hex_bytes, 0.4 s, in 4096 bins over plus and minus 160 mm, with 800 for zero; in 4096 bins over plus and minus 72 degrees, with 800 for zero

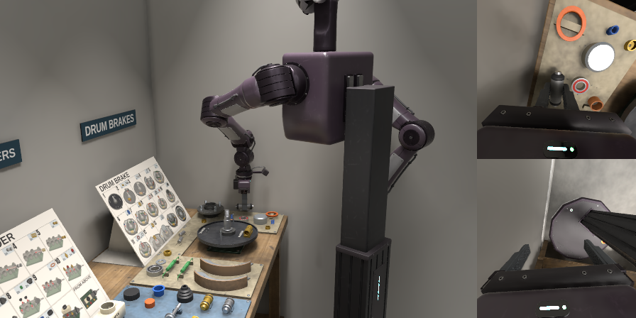R 448 776 1502, 1 100 1, 3 1 -100, 110. L 14 601 1645, -1 100 0, -3 0 -100, 24. Base. Camera 1502, 0 24 97, 100 2 0

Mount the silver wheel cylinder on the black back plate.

7FF800800800800800000618B9065B8017FD573E06800800800
